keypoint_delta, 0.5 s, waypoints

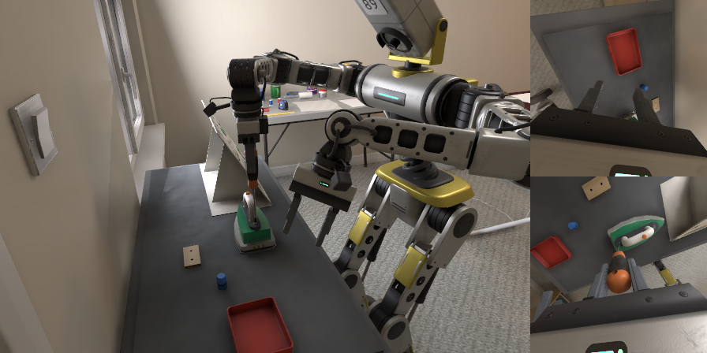R -48 328 759, 0 100 0, -6 0 100, 33. L 56 383 548, -37 91 -18, -92 -32 24, 54. Base. Camera 574, -2 43 90, 100 4 0

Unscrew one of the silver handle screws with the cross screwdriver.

R502500500515500545484501457 L500500500 B500500500
